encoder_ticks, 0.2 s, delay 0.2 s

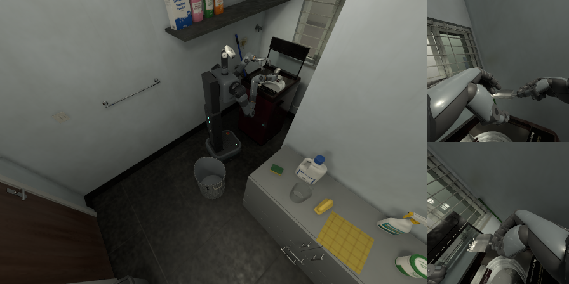R joints 15 14 -29 130 -29 -75 124, 583 -114 320, 82 53 -22, 53 -85 -7, 0, tips 17 37 123, 23 46 120, 6 57 124, -14 42 56. L joints 31 14 -10 128 43 -72 22, 557 -1 361, 24 -66 -71, -72 37 -59, 53, tips 17 -12 124, 27 -82 125, 6 -81 125, -16 -82 121. Torso joints 692. Base. Camera -650 -1273 1301, 22 57 -79, 89 -46 -8
2220,2211,1719,3525,1722,1200,3460,0,17,37,123,23,46,120,6,57,124,-14,42,56,2404,2202,1929,3506,2534,1227,2296,53,17,-12,124,27,-82,125,6,-81,125,-16,-82,121,692,0,0,2048

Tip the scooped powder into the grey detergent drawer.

2217,2211,1718,3531,1720,1198,3459,0,24,78,99,23,33,113,6,28,103,-14,42,56,2403,2202,1927,3512,2532,1225,2299,53,17,-12,124,27,-82,125,6,-81,125,-16,-82,121,692,100,9,2170
